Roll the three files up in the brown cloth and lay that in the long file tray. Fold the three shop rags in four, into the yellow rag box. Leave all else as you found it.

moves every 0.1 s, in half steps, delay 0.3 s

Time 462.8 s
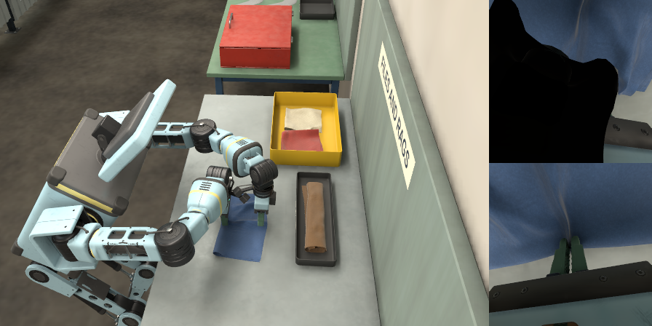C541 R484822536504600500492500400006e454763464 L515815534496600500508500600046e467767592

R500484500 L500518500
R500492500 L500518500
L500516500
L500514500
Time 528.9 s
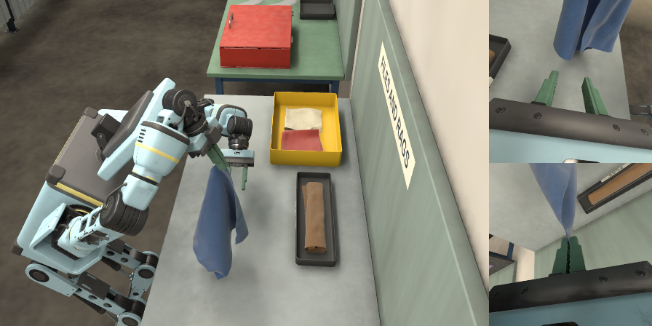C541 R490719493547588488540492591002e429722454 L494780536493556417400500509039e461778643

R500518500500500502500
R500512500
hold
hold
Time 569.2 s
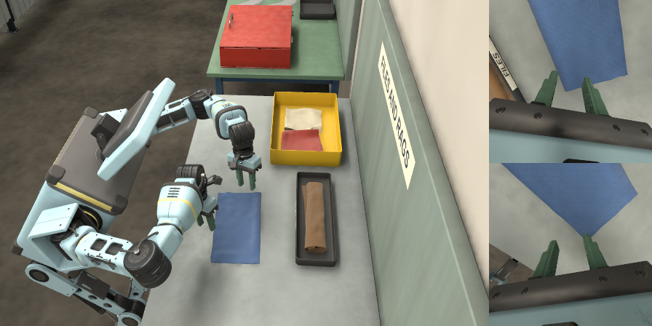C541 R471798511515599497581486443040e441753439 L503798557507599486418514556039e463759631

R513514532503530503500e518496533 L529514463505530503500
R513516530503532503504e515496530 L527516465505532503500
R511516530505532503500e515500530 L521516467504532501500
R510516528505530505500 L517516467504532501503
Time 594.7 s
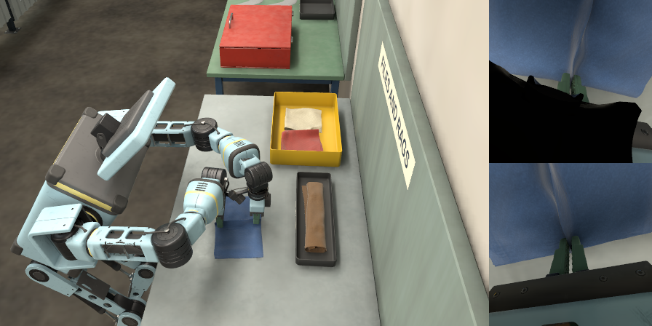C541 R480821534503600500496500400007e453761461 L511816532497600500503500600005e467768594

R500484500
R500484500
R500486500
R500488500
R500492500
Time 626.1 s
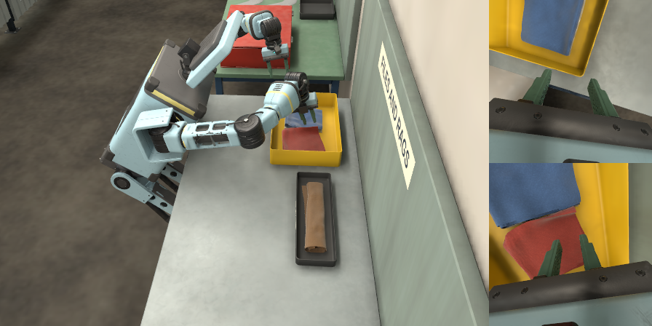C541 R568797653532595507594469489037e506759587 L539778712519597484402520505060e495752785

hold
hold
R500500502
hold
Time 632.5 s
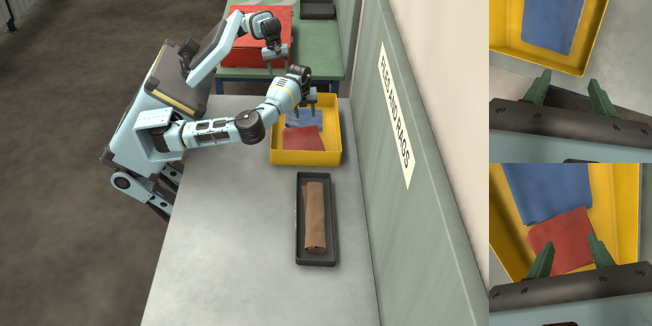C541 R562792655517598513598484489060e506758590 L539778712519597484402520505060e495751786

hold
hold
hold
hold
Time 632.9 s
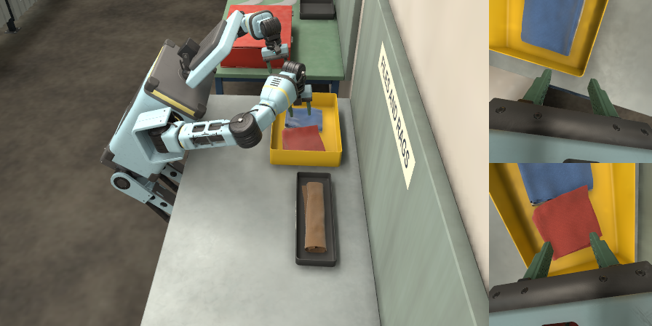C541 R558785648517598513598484490060e503755583 L539778712519597484402521505060e495751785

hold
R471490480500500502507 L486494501500500502507
R442482462500500502514 L472490502500502502514e489490506
R432476453 L465486500498502502500e486488509
R432478453500500502507 L467486499499500504507
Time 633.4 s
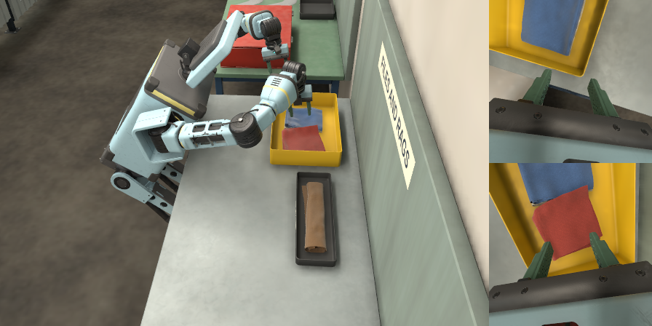C541 R557785647517598513598485490060e503755580 L539778712519597484402520505061e495751786

R433478455501500504500 L469488501499500504500
R435480455501500504508 L469488501499500504508
R433478455503500503500 L467486501499500504500
R433478455503500503507 L466486501499502504507
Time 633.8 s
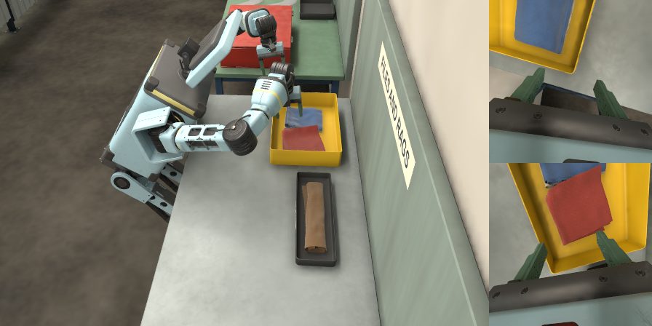C541 R542780637516598513598485489081e496754567 L532775712517597484402518506081e492749787

R433478455e461494451 L467486501499502504500
R433476455500498502507e457490452 L469488501499500504507
R433476455501498504500e457496454 L467488501499500504500
R433478455501500504507e456496457 L467486501499502504507
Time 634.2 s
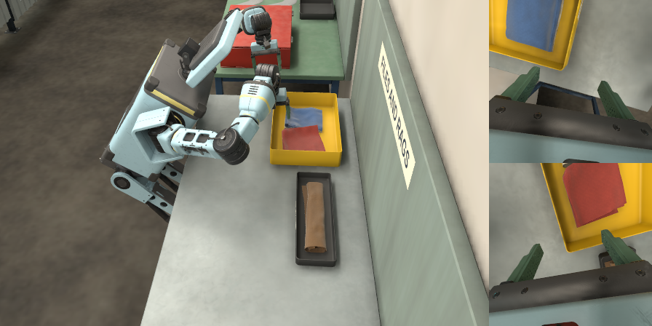C541 R527775628514598515599487489096e488753555 L525772713514598483401515507096e490749789

R433480455 L467486501499502504500
R438480458500500502500 L471488500499500504500
R461488474 L482494500
L494498499500500502500
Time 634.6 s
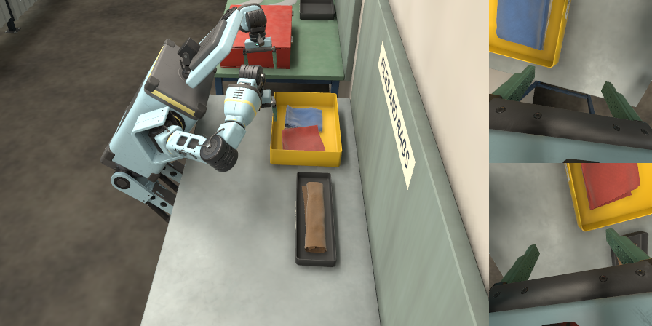C541 R512770618513598516599489490110e478752545 L518769713511598482401512507110e488747790

hold
R502500502
hold
hold
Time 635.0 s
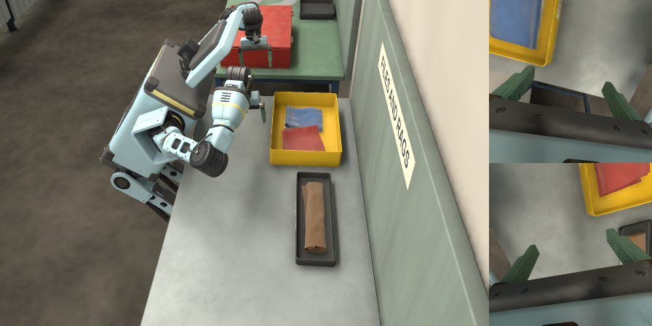C541 R505768613513598516599489490110e474753542 L514768713509598482401510507110e488747790

hold
hold
hold
hold
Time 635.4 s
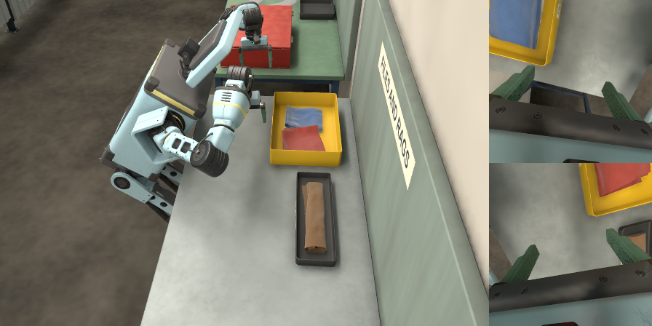C541 R505768613512598516599489490110e474753542 L514768713509598482401510507110e488747790

hold
hold
hold
hold
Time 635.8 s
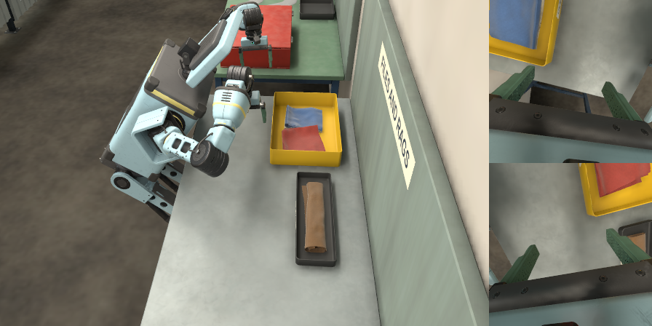C541 R506768614512598516599489490110e474752542 L514768713509598482401510507110e488747790

done
